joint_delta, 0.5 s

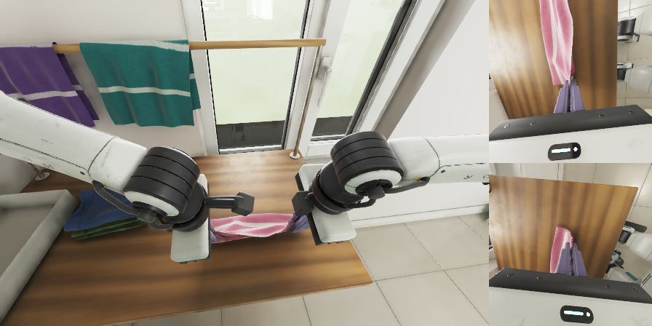R joints 98 44 -98 132 -100 79 -7, 378 -120 67, 23 9 -97, -96 -11 -24, 4. L joints 113 28 -111 132 -96 70 21, 352 78 66, 24 -3 -97, -96 -13 -24, 3. Torso joints 271. Base. Head 0 42. Camera 153 0 467, 74 0 -67, 0 -100 0

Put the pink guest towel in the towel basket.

R514500513493514509490496 L516509512497516509485497 B500500500 E499500
